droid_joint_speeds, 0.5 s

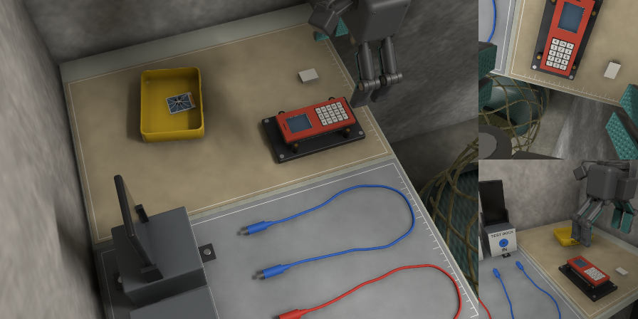R joints 134 -10 19 118 -27 -17 28, 600 -10 149, 1 1 -100, 31 -95 0, 112. Torso joints 716. Base. Camera 747 419 656, 1 -49 -87, -100 0 -1

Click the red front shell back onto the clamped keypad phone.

[0.02, 0.01, 0.00, 0.02, 0.00, 0.00, 0.00, 0.00, 0.000, 0.000, 0.000, 0.000]
